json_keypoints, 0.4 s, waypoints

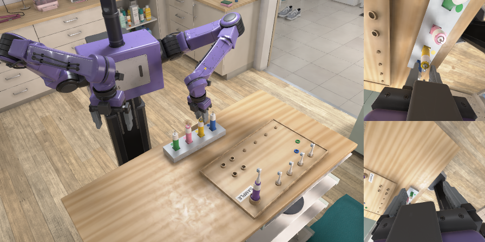R 475 -159 366, 0 0 -100, -57 -82 0, 94. L 355 241 137, -6 16 -98, -94 -35 0, 29. Base. Camera 1244 -270 1004, -69 32 -65, 46 89 -5
{"right": {"points": [475.2, -158.9, 486.2, 507.0, -112.1, 366.0, 442.4, -206.0, 366.4]}, "left": {"points": [361.6, 220.8, 255.3, 331.7, 231.9, 137.1, 378.1, 249.1, 137.3]}, "base": [0.0, 0.0, 0.000]}

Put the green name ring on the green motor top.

{"right": {"points": [475.4, -158.6, 486.3, 507.1, -111.8, 366.1, 442.9, -205.9, 366.5]}, "left": {"points": [362.9, 221.1, 275.3, 332.7, 232.2, 157.1, 379.3, 249.1, 157.2]}, "base": [0.0, -0.1, -0.001]}
